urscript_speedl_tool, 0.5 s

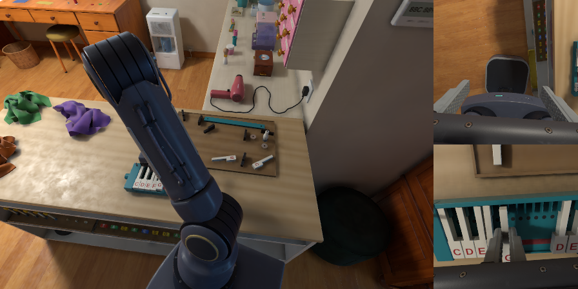R -205 701 407, -2 100 -8, 99 1 -10, 9. L -390 360 33, 0 100 0, 37 0 93, 110. Base. Head -68 52. Camera 1535, 0 79 62, 100 0 0

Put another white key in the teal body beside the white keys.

speedl(in_tool([0.005, -0.002, 0.026, 0.00, 0.01, 0.07]), a=5) # right
rq_move(255) # right
speedl(in_tool([-0.001, -0.001, 0.000, 0.00, 0.00, 0.00]), a=5) # left
rq_move(0) # left
set_base([0.000, 0.000, 0.000])
set_head([0.00, 0.00])
